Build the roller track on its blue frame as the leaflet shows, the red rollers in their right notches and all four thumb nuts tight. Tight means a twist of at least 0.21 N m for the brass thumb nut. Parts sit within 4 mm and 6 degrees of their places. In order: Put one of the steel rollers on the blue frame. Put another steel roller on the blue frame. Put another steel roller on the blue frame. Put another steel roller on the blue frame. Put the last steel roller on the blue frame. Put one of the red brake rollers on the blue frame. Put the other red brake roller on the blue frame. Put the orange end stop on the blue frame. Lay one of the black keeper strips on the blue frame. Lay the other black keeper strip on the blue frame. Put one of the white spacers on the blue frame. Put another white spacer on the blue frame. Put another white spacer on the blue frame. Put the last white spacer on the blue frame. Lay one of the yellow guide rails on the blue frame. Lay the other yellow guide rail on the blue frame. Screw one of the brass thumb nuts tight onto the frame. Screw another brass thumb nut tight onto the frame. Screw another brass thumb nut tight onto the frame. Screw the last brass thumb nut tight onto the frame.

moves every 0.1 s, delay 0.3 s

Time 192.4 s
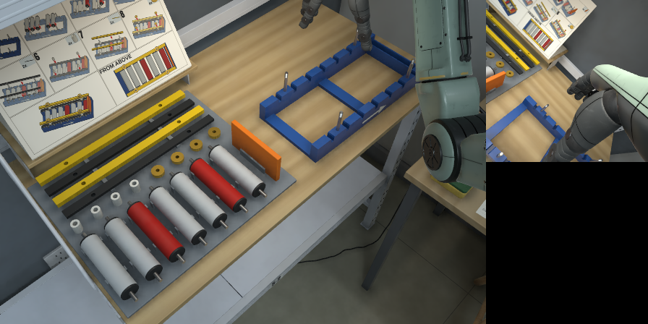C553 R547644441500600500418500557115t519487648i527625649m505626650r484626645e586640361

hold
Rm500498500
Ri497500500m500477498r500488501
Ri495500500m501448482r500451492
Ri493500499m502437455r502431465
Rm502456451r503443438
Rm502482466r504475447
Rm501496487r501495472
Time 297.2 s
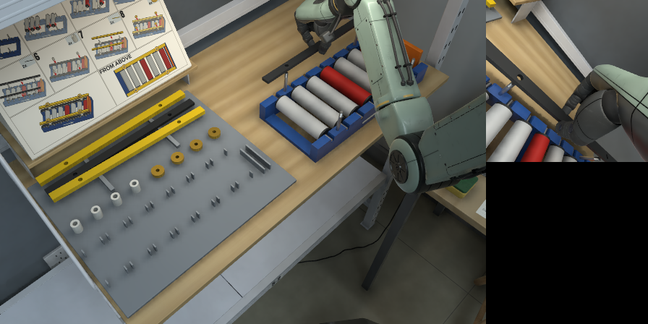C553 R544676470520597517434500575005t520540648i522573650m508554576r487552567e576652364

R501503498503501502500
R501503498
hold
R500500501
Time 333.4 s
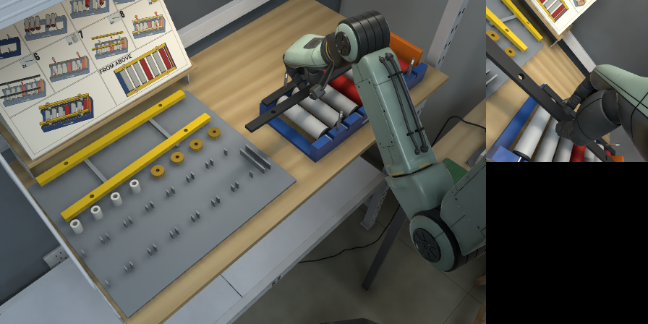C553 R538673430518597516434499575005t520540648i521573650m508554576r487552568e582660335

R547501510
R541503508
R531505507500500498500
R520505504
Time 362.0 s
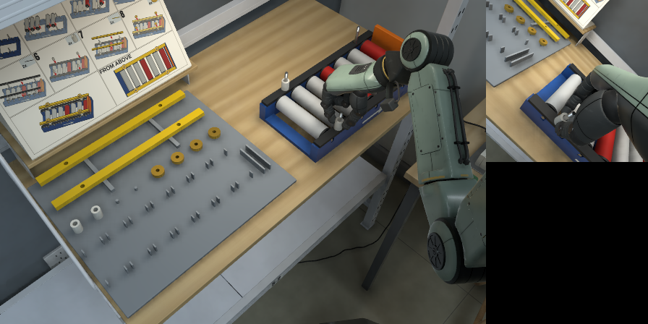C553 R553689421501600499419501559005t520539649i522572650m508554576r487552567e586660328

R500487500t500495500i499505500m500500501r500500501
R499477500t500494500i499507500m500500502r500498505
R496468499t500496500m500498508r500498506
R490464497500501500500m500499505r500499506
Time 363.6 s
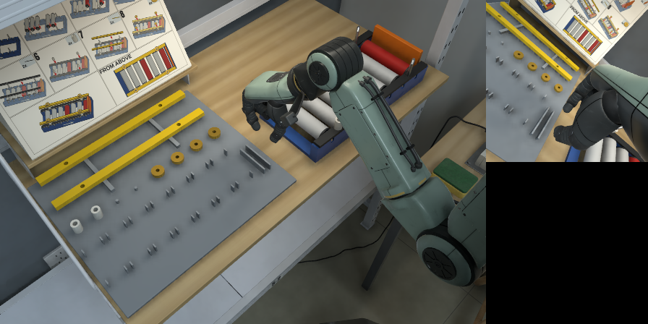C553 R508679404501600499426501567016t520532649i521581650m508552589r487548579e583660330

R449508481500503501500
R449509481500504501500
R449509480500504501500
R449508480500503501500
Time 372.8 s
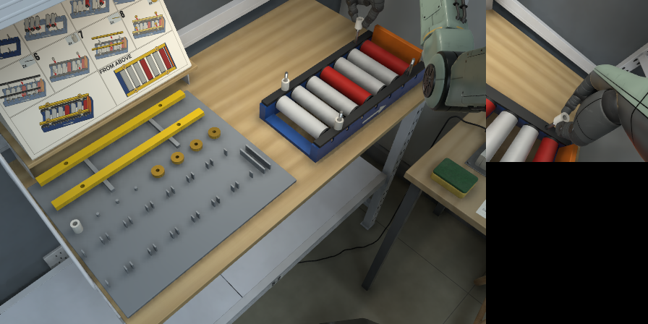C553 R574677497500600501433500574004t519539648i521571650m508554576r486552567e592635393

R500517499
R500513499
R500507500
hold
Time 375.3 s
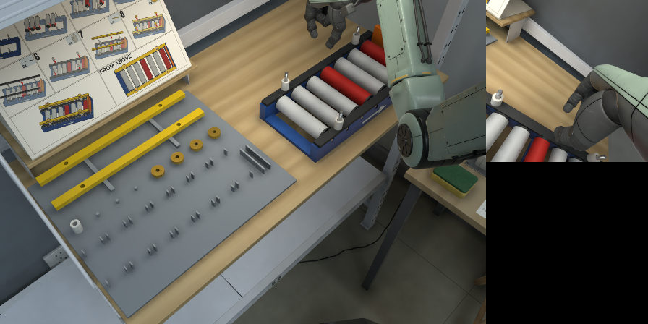C553 R545673472500600502435499576016t519531648i520581650m508552589r486549579e580648374

R459503466
R459503466
R459504466500501501500
R459505466
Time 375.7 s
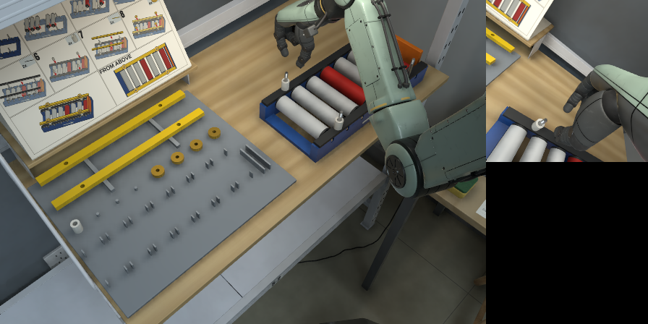C553 R526674456501600501436500577016t519531648i520581650m508552589r486549579e575653363

R459507466
R459507467499500500500
R459508466499501500500
R459507466
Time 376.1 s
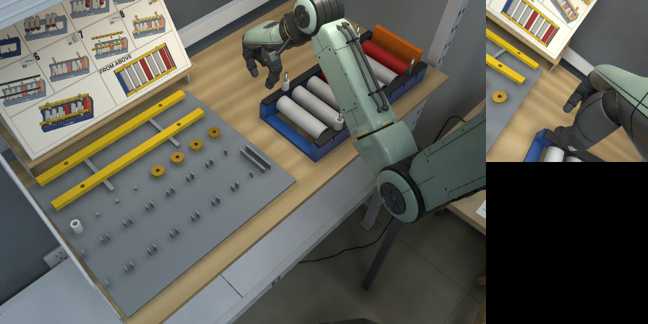C553 R508676441500600502437499577016t519531648i520581650m508552589r486549579e571655354

R459507466
R459507466
R459507466500501501500
R459507466
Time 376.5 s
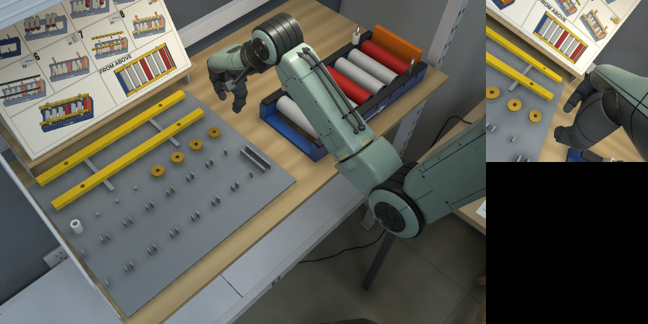C553 R490680426501600501438500578016t519531648i520581650m508552589r486549579e567656348

R459507467
R459507467499501500500
R459507466
R459507466
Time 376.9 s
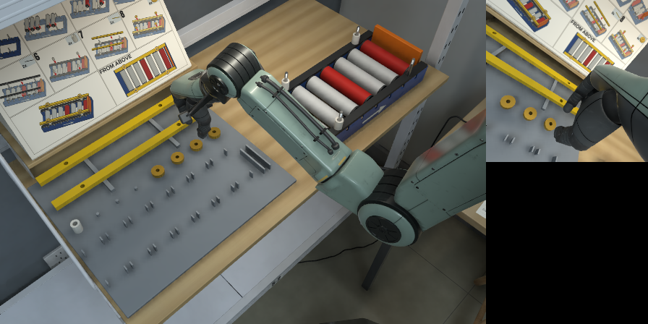C553 R472683411501600501438499579016t519531648i520581650m508552589r486549579e561656344

R460507466
R460507466500501501500
R459507466
R459506466
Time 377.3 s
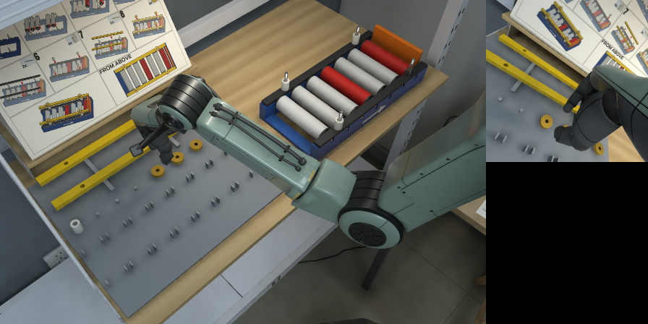C553 R453686396501600501439500579016t519531648i520581650m508552589r486549579e552653341

R459506466499500501500
R460507467499501501500
R462507468
R465505471
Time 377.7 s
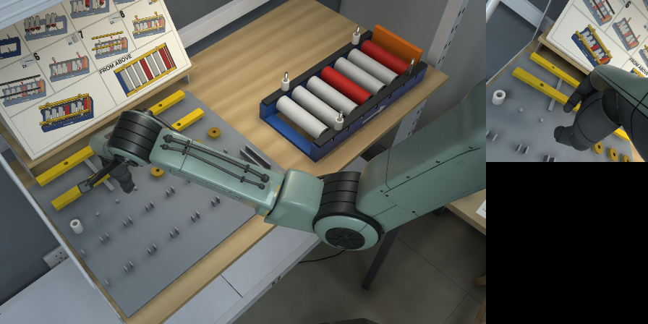C553 R435689381501600501440500580016t519531648i520581650m508552589r486549579e540648338

R471504476
R479503482
R489502490
hold
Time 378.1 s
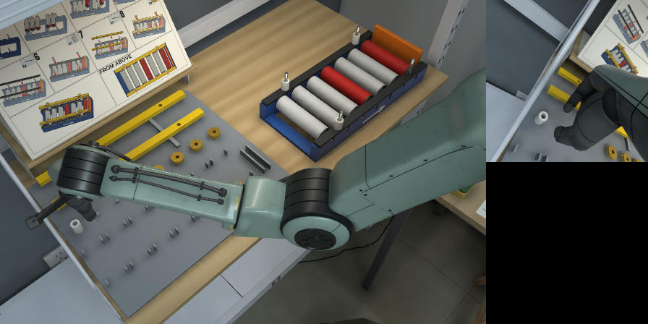C553 R419692367501600500441500581016t519531648i520581650m508552589r486549579e527641334

hold
R501499501500501500500
hold
R500500500500500500500
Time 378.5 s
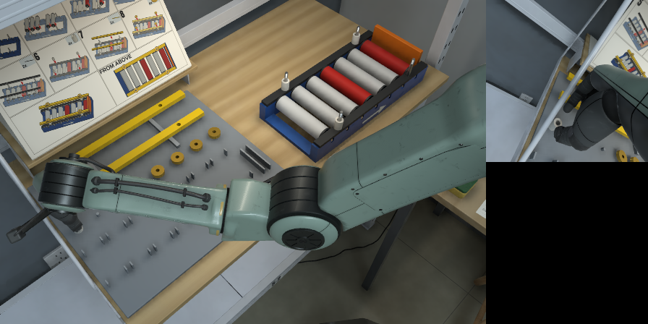C553 R415693363500600500441500581016t519531648i520581650m508552589r486549579e522637332

R500501500
R501505500
R501510501
R500514501
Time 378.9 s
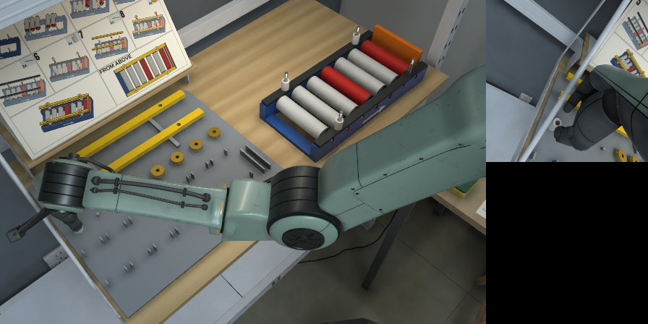C553 R415693363500600500441500581016t519531648i520581650m508552589r486549579e521637332

R500515501
R500513500
R500509500
R500504500
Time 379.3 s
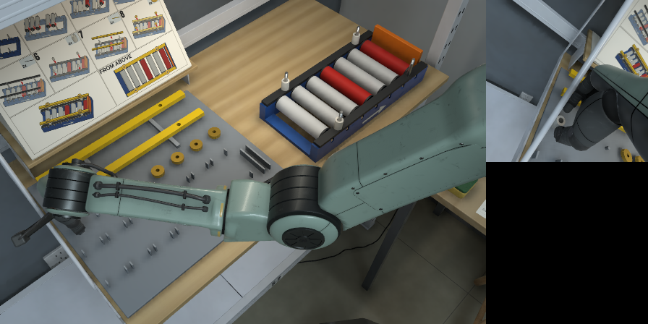C553 R415698364500600500441500581016t519531648i520581650m508552589r486549579e521637332

hold
hold
Rt500503500i500496500
R501500500500499500500t501505500i501494500
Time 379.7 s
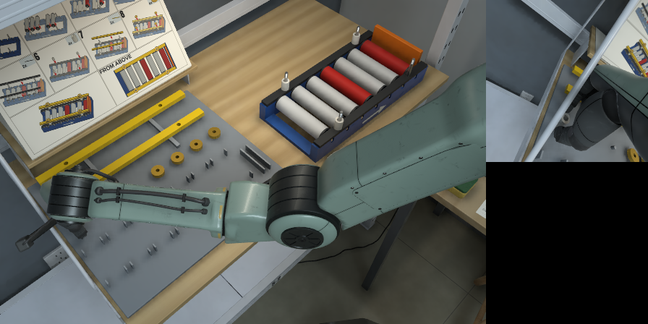C553 R415701364500600500441500581016t519531648i520581650m508552589r486549579e521637332

Ri501494500
R500500500t500504500i501494500
Rt500503500i501495500
R500500500t500503500i501494500
Rt500501500i500497499
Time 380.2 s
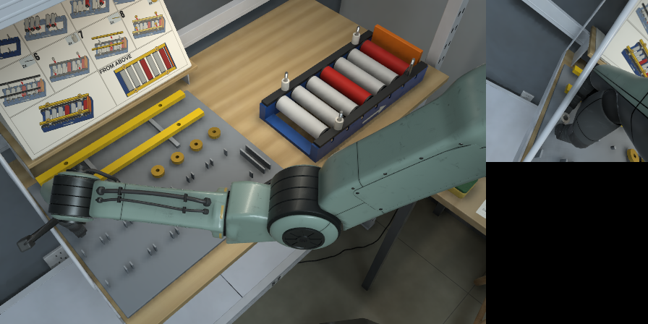C553 R415701364500600500441500581009t520536648i521575650m508552589r486549579e522637332

Rt500505499i500494498m500500499r500500499
Rt501509497i501491496m500500496r500500496
Rt501510497
R500494500t502511497i502490497m500500496r500500496
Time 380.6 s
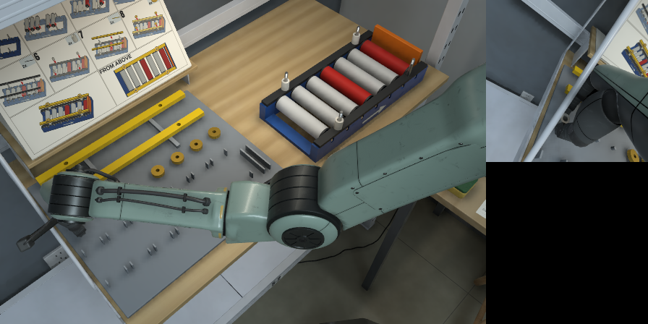C553 R415701364500600500441500581006t519537649i521572651m508552589r486549579e521637332

R501483500m500500496r500500497
R508476504t502510498m500500496r500500497
R520475510m500500496r500501497
R532480517
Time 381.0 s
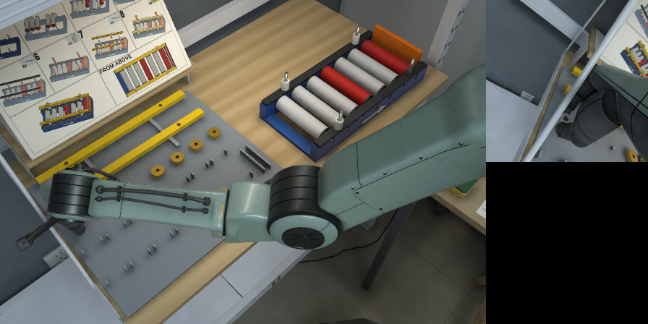C553 R415699364500600500441500581004t519538648i522571650m508553584r486549575e522637332

R541489523m500500496r500501497
R546495526500499500500
R548496526m500501497r500501497
R548496526500499499500
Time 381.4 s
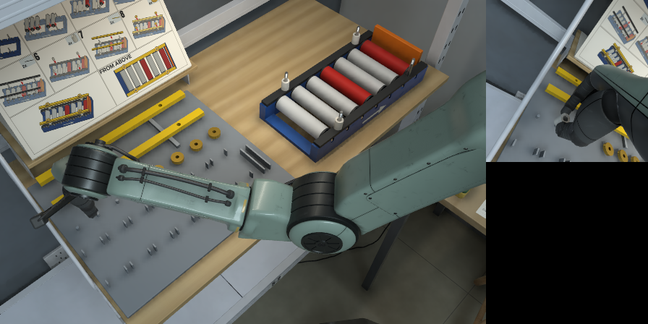C553 R425690369500600500441500580004t519538648i522570650m508553580r486550571e529642334

R547496526
R548496526
R548495526
R547495526500499499500
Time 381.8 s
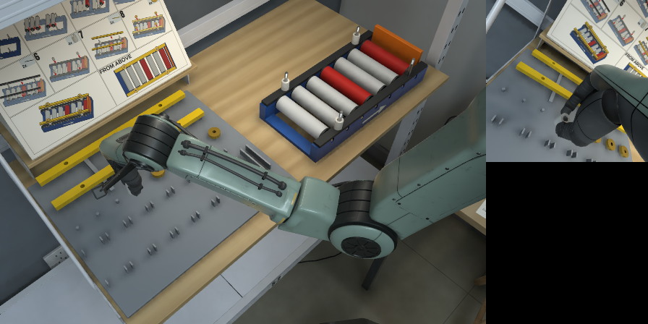C553 R445688380499600500439499579005t519539648i522570650m508554576r486551568e546652336

R547496526t503510497i501491497r500501500
R548496526
R547495525500499499500
R547495525
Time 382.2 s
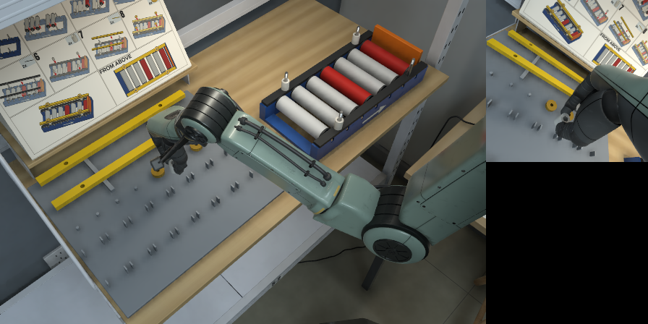C553 R466685392500600500438500579005t519539648i522570650m508554576r486551568e561657337

R547495525
R547496526
R547496526500500499500
R547495525500499499500
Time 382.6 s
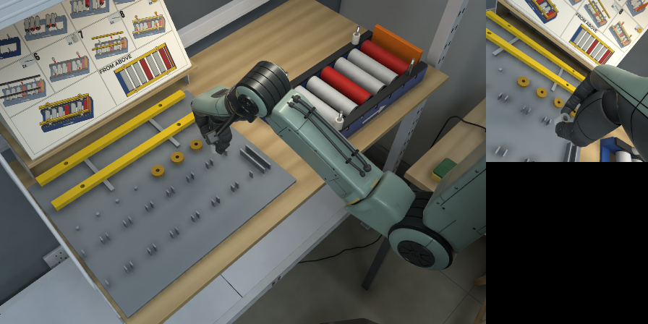C553 R487683403500600500438500578005t519539648i522571650m508554576r486552568e572659335

R546495525
R546495525
R547496525
R547496525500499499500
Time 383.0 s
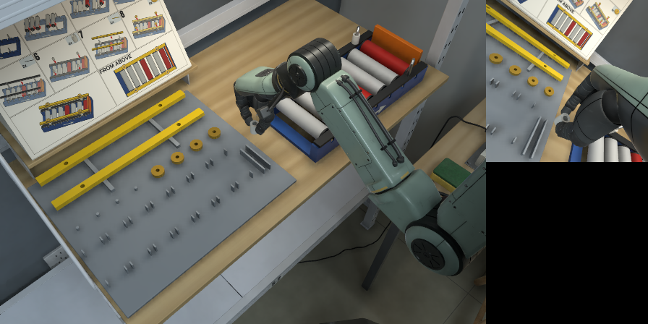C553 R508681414500600500437500577005t519539648i522571650m508554576r486552568e579660333

R547495525
R547495526
R547495526
R546495526500499499500
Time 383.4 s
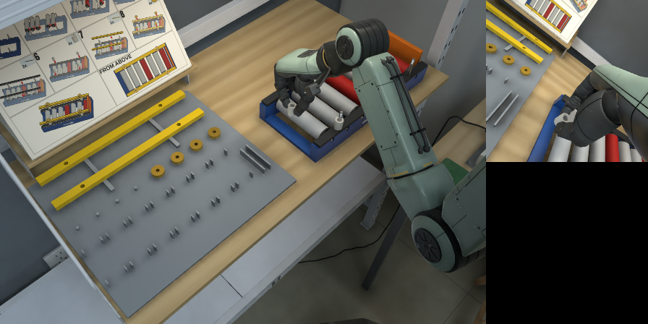C553 R529679425500600500436500577005t520539648i522571650m508554576r486552568e582660334

R546496525
R547495525
R547495525
R547495525500499500500
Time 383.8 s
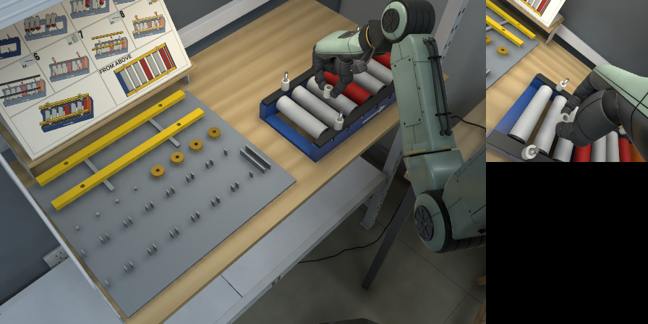C553 R550677437500600500435500576005t520539648i522571650m508554576r486552568e584659341

R547495526
R547495526
R547495525
R545496524500499499500t504510497
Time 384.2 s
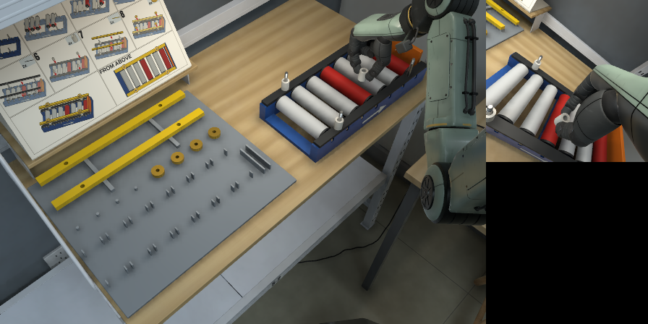C553 R571675448499600499434500575005t520539648i522571650m508554576r486552568e588657351

R542497523
R536499519
R527502514501500499500
R517503509
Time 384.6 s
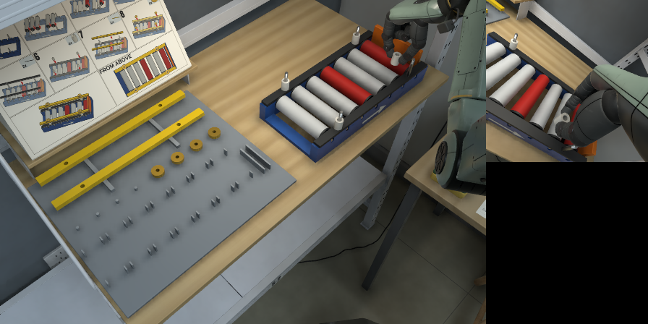C553 R591673459499600499433500574005t520539648i522571650m508554576r486552568e595653364

R507501504
hold
Rt501510498
hold
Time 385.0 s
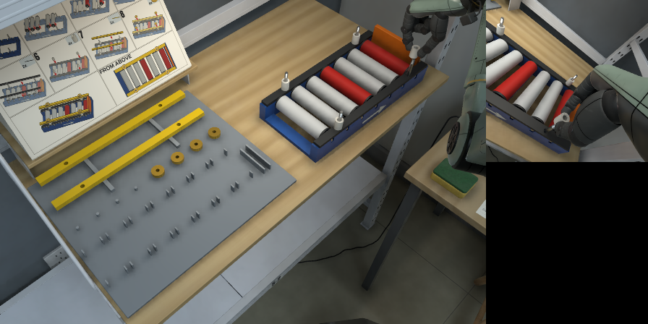C553 R601674465500600500433500574005t521539648i522571650m508554576r486552568e601649370

hold
R501504499500500499500
R502507499500500498500
R501508499
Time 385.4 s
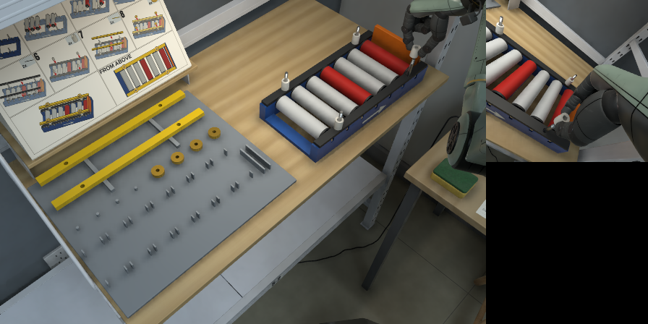C553 R601674465500600500433500574005t521539649i522571650m508554576r486552568e601649370

R500507500
R500504500
R500501500
hold
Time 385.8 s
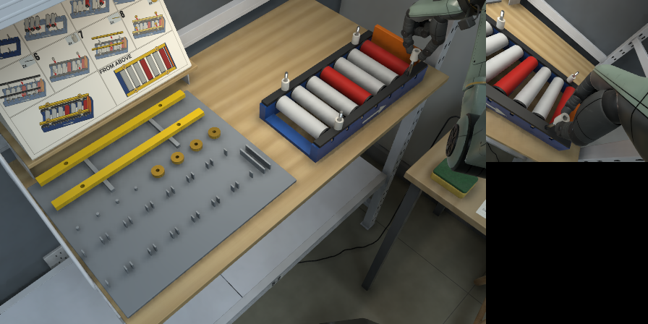C553 R602677465502600500433501574005t521539649i522571650m508554576r486552568e601649369

hold
R500507500
R500516500
R499520500
R499520500
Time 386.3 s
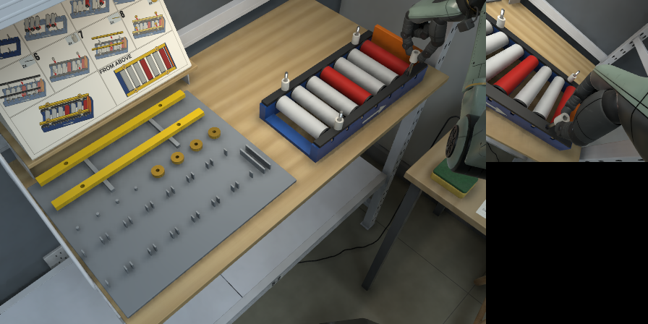C553 R602677465502600500433501574005t521539649i522571650m508554576r486552568e601650369

R500517500
R500513499
R500507499
hold
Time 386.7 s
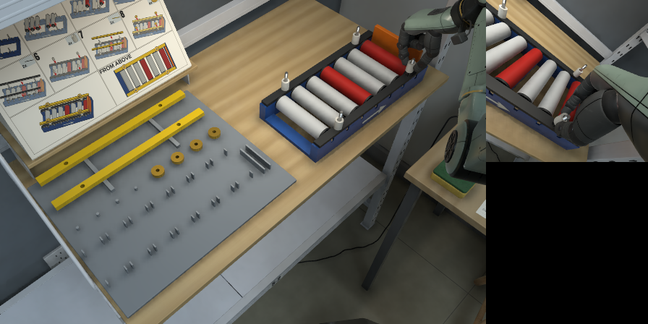C553 R602686465502600500433501574005t520539649i522571650m508554576r486552568e600651367

R500500500
hold
Rt501508498i501493498
Rt500503499i500498499
R500499500t500499500i500501500
hold
R500498501t500499500
R500498500i500501500
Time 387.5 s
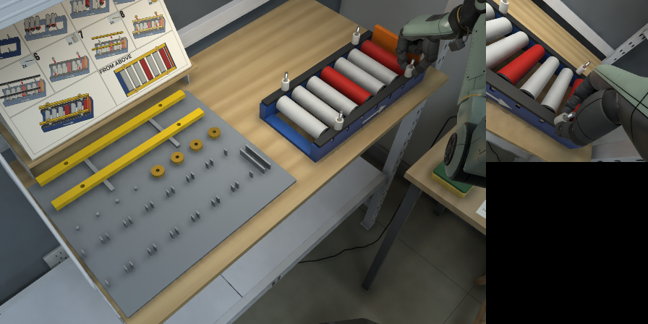C553 R602689465502600500433501574005t520538649i522571650m508554576r486552568e599651366

R500496500t501497500i500503500
R500488500t501493500i499508500m500499503r500499503
R499477500t500495500m500497505r500499506
R496467498t499498500m500499508r500499506
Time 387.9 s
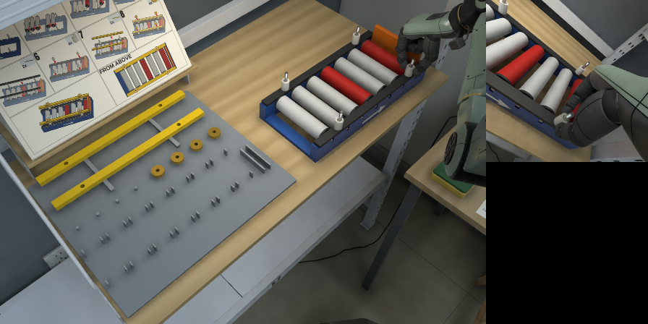C553 R602688465502600500433501574008t520537649i522573650m508554576r486552568e600651366

R489464496i499501500m500500507r500499506
R473477491500500499500m500500503r500498505
R457493486m499500503r500498505
R449503483500500500500m499500503
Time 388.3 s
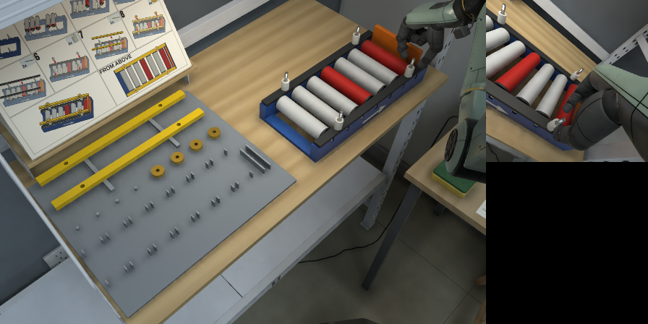C553 R601679464502600500433501574016t520531649i521580650m508551582r486551573e600650368

R447506482501500500500
R448507482m500501503
R449507483
R449507483500499500500
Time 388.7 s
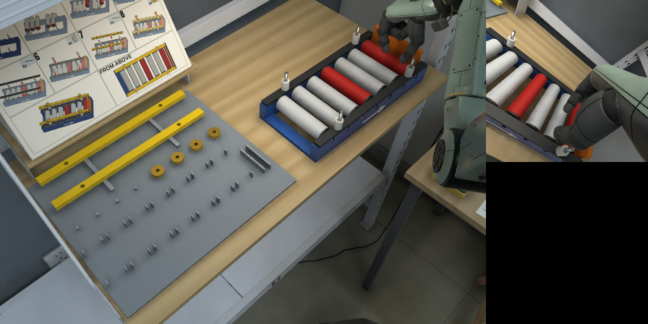C553 R585673459503600501433501575016t520532649i520581650m508552587r486548579e593653363

R449506483
R449506483501500500500
R449506482
R449506482
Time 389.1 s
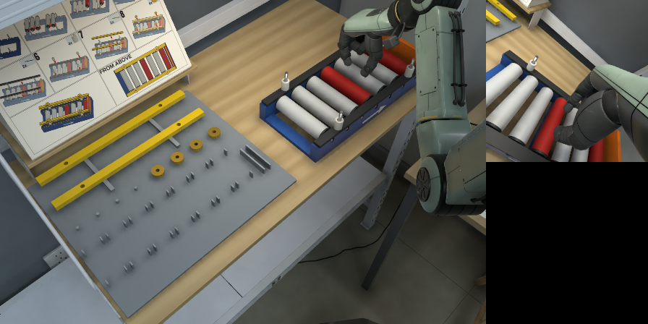C553 R562676451504600502433502574016t520532649i520581650m508552589r486548580e586656354

R449506483
R449507483501499501500
R449507483
R449507482501500500500
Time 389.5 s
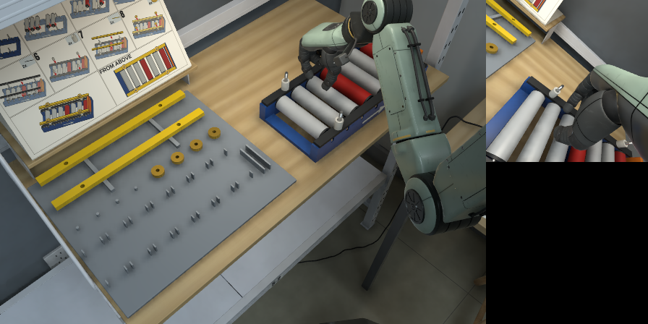C553 R539679443505600502433501575016t520532649i520581650m508552589r486548580e580658348

R449507483
R449508483
R449507483
R449507483501499501500
